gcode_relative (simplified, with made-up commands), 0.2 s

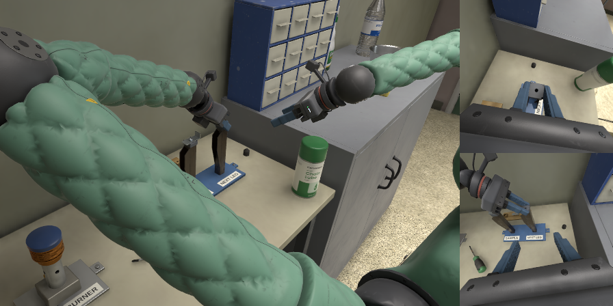R 602 -73 250, 69 34 -64, 45 -89 0, 68. L 737 26 185, 20 -67 -71, -95 -30 1, 27. Camera -11 545 674, 68 -50 -54, -56 -83 7

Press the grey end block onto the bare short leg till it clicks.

T2 G91 G1 X-0.2 Y-0.1 Z-0.4 A0.0 B0.0 C0.0 S0.0
